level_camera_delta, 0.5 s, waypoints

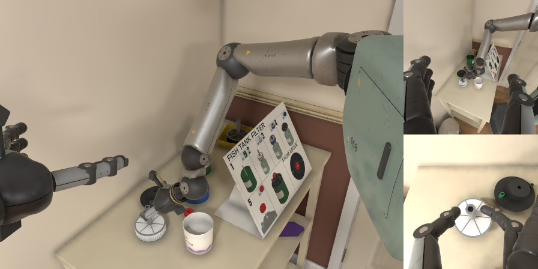R -190 791 804, -64 69 34, 47 1 88, 34, tips 0 -27 144, 23 103 129, 0 25 146, -23 103 129. L -194 278 391, 20 29 94, 97 7 -23, 126, tips 0 76 145, 23 -74 147, 0 -74 147, -23 -74 147. Base. Camera 1713, -2 54 84, 100 3 0

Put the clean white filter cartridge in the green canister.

R499500500500500500486t500507500i500500500m500493500r500499501 L500500500500500500500 B500500500
